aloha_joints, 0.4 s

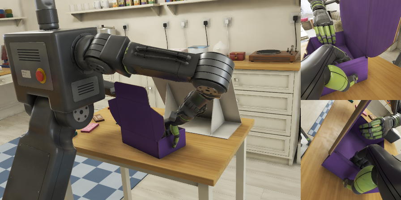R joints 45 80 -83 117 111 -36 -73, 295 -252 843, 2 8 -100, 12 99 8, 24, tips 15 28 124, 21 66 126, 4 66 125, -13 67 121, -28 69 109. L joints 57 19 -88 70 129 -72 -65, 317 -25 844, -61 -9 -79, 23 93 -28, 10, tips 16 -37 123, 21 -63 125, 4 -61 124, -13 -60 121, -28 -61 109. Torso joints 473. Base. Camera -545 -831 1335, 75 59 -29, 60 -80 -8
[0.994, 0.326, -1.541, 1.216, 2.254, -1.264, -1.130, 0.11, 0.016, -0.037, 0.123, 0.021, -0.063, 0.125, 0.004, -0.061, 0.124, -0.013, -0.060, 0.121, -0.028, -0.061, 0.109, 0.792, 1.400, -1.454, 2.036, 1.930, -0.620, -1.274, 0.25, 0.015, 0.028, 0.124, 0.021, 0.066, 0.126, 0.004, 0.066, 0.125, -0.013, 0.067, 0.121, -0.028, 0.069, 0.109, 0.473, 0.000, 0.000, 0.000]

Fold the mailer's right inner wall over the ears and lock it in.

[0.988, 0.320, -1.545, 1.199, 2.257, -1.272, -1.125, 0.00, 0.020, -0.069, 0.107, 0.021, -0.043, 0.117, 0.004, -0.053, 0.121, -0.013, -0.058, 0.122, -0.028, -0.060, 0.109, 0.851, 1.509, -1.383, 2.129, 1.981, -0.720, -1.232, 0.27, 0.015, 0.027, 0.124, 0.021, 0.067, 0.125, 0.004, 0.067, 0.125, -0.012, 0.068, 0.121, -0.028, 0.070, 0.110, 0.473, 0.000, 0.000, 0.000]
